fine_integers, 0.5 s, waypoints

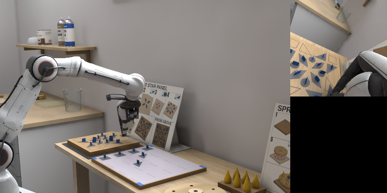R 698 -72 76, 6 8 -100, 61 78 10, 0, tips 21 58 176, 23 76 178, 9 64 89, -15 60 80, -31 60 72. Base. Camera -714 -1311 563, 78 61 -17, 61 -79 -3
69849,-7179,7550,10136,29429,1490,0,2121,5834,17601,2328,7557,17797,913,6416,8904,-1451,6000,7976,-3112,5974,7200,0,0,0

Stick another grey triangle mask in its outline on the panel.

71648,-3217,6701,7068,30427,1770,0,2204,6612,17395,2424,6691,17500,910,6407,8874,-1484,6039,7963,-3044,5971,7177,4,0,0
